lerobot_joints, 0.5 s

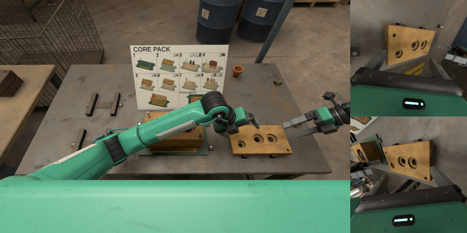R joints 88 91 -113 104 -52 62 -7, 414 -455 125, 1 64 -77, 0 -77 -64, 110. L joints 39 -2 -66 99 -135 74 79, 414 -255 122, 0 -64 -77, 1 -77 64, 110. Torso joints 744. Base. Head 0 57. Camera 124 -4 671, 54 0 -84, 0 -100 0
{"right_j1.pos": 87.6, "right_j2.pos": 91.1, "right_j3.pos": -113.4, "right_j4.pos": 104.0, "right_j5.pos": -51.8, "right_j6.pos": 61.7, "right_j7.pos": -6.7, "right_grip.pos": 100, "left_j1.pos": 38.8, "left_j2.pos": -2.3, "left_j3.pos": -65.9, "left_j4.pos": 99.3, "left_j5.pos": -134.6, "left_j6.pos": 74.4, "left_j7.pos": 79.2, "left_grip.pos": 100, "t1.pos": 743.7, "forward.pos": 0.0, "left.pos": 0.0, "turn_left.pos": 0.0, "pan.pos": 0.0, "tilt.pos": 57.0}

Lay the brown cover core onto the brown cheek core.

{"right_j1.pos": 83.4, "right_j2.pos": 87.5, "right_j3.pos": -115.5, "right_j4.pos": 102.1, "right_j5.pos": -50.1, "right_j6.pos": 56.4, "right_j7.pos": -10.2, "right_grip.pos": 100, "left_j1.pos": 36.6, "left_j2.pos": -2.8, "left_j3.pos": -67.8, "left_j4.pos": 95.0, "left_j5.pos": -136.3, "left_j6.pos": 70.1, "left_j7.pos": 77.0, "left_grip.pos": 100, "t1.pos": 743.7, "forward.pos": 0.0, "left.pos": 0.0, "turn_left.pos": 0.0, "pan.pos": 0.0, "tilt.pos": 56.9}
